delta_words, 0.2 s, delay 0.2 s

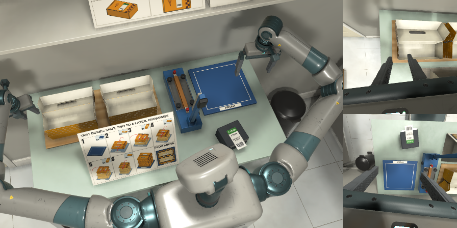R 383 1168 847, 0 100 0, -99 0 -15, 128. L -559 1303 697, 5 95 30, 91 -17 38, 46. Base. Camera 1578, 3 88 48, 100 -3 0

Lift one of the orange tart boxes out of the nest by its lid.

R right 0 L left 22 down 60 away 78 tipaway 0 close 24 B500500500
